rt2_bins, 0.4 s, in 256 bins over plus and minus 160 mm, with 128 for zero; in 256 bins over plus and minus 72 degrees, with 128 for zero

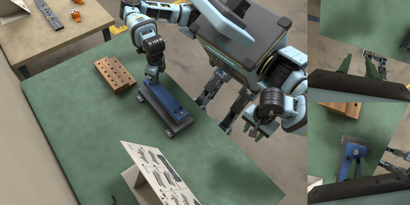R 441 -142 129, -1 0 -100, -91 -41 1, 11. L 370 333 173, 0 1 -100, 0 -100 -1, 42. Base. Camera 916 438 1028, -35 -44 -82, -76 65 -3

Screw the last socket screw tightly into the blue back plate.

0 127 128 128 128 127 37 254 128 128 128 128 128 128 157 128 128 128
